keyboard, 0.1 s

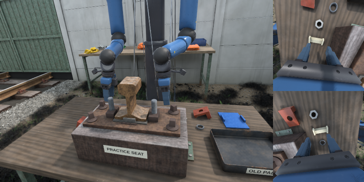R -179 360 770, -11 99 2, 25 0 97, 55. L 129 360 690, 11 99 -3, -25 0 -97, 53. Base. Camera 486, -3 40 92, 100 7 0

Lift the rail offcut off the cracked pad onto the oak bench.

R> d7 r24 s21 k1 l5 x21 L> a10 r23 s16 i1 j5 x20
